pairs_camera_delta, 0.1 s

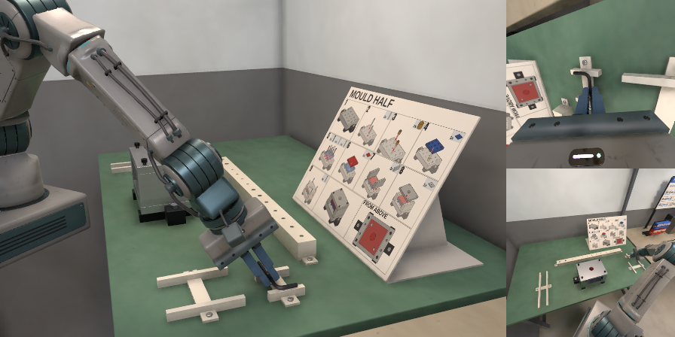R 24 173 780, 49 77 40, -81 58 -12, 5. Base. Camera 1263, -3 -96 -29

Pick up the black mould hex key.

position x=+0 y=-4 z=-1 grip=-5 | base forward=+0 left=+0 turn_left=+0.0
